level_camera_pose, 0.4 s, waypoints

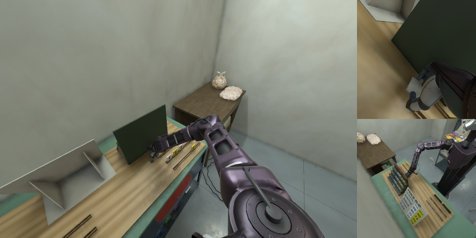R -152 639 442, 8 99 10, -79 0 61, 19, tips 14 17 91, 14 60 92, 5 37 57, -8 35 50, -18 34 45. Base. Camera 682, 0 63 78, 100 0 0
R462660360508599510421500561019t500500500i500500500m500500500r500500500l500500500 B500500500

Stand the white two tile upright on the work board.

R462654360506599508422500562016t500501499i500497499r500501499l500501499
